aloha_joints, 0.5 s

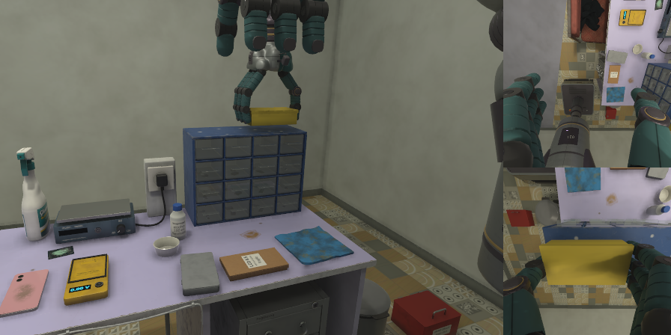R joints 37 22 -17 97 -7 47 -48, 434 -729 1105, -1 2 -100, 100 0 -1, 167, tips 0 -101 232, 37 95 234, 0 95 234, -37 95 234. L joints -38 51 -15 64 -6 76 119, 738 -149 1300, 0 0 -100, 0 -100 0, 202, tips 0 120 232, 37 -117 234, 0 -117 234, -37 -117 234. Torso joints 241. Camera 925 338 1257, -36 -89 -29, -93 37 3
[-0.666, 0.885, -0.264, 1.118, -0.109, 1.319, 2.085, 1.00, 0.000, 0.120, 0.232, 0.037, -0.117, 0.234, 0.000, -0.117, 0.234, -0.037, -0.117, 0.234, 0.646, 0.391, -0.292, 1.697, -0.129, 0.814, -0.830, 0.83, 0.000, -0.101, 0.232, 0.037, 0.095, 0.234, 0.000, 0.095, 0.234, -0.037, 0.095, 0.234, 0.241]

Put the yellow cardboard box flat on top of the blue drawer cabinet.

[-0.666, 0.885, -0.264, 1.118, -0.109, 1.321, 2.085, 1.00, 0.000, 0.120, 0.232, 0.037, -0.117, 0.234, 0.000, -0.117, 0.234, -0.037, -0.117, 0.234, 0.660, 0.415, -0.294, 1.710, -0.128, 0.762, -0.835, 0.76, 0.000, -0.090, 0.235, 0.037, 0.086, 0.235, 0.000, 0.087, 0.235, -0.037, 0.087, 0.236, 0.241]
